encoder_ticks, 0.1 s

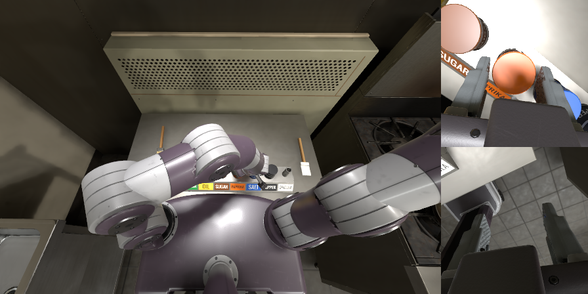R joints 68 11 20 124 0 25 -53, 166 -458 1070, 0 0 -100, -26 -97 0, 62. L joints -61 12 67 73 -40 35 123, 304 -85 977, 32 17 -93, 46 -89 0, 54. Torso joints 829. Base. Head 0 60. Camera 7 -3 1688, 50 0 -87, 0 -100 0
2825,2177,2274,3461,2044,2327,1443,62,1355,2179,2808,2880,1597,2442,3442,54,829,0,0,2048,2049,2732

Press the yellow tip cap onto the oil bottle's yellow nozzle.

2823,2176,2274,3462,2043,2327,1446,62,1444,2168,2777,2917,1640,2422,3327,37,829,0,0,2048,2049,2732
